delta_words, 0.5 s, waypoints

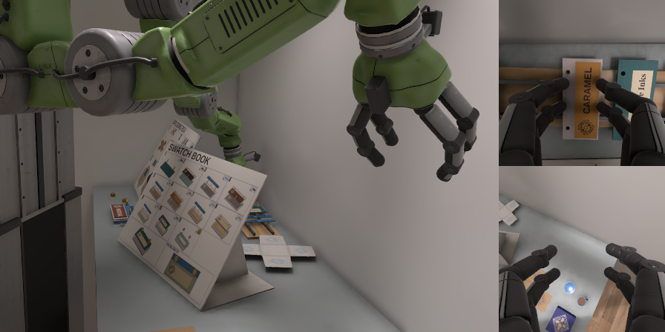R 199 96 539, 41 79 45, 73 0 -68, 63, tips 18 -40 147, 18 40 147, -18 40 147, -18 -40 147. L 0 458 1531, 23 97 7, 29 0 -96, 34, tips 18 25 147, 18 -24 147, -18 -29 147, -18 30 147. Base. Camera 496, 1 22 97, 100 -6 0

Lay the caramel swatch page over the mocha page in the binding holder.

R away 1 open 1t500500500i500501500m500500500r500501500 L up 6 tipaway 0 open 2t500501500i500499500m500508498r500491499 B500500500
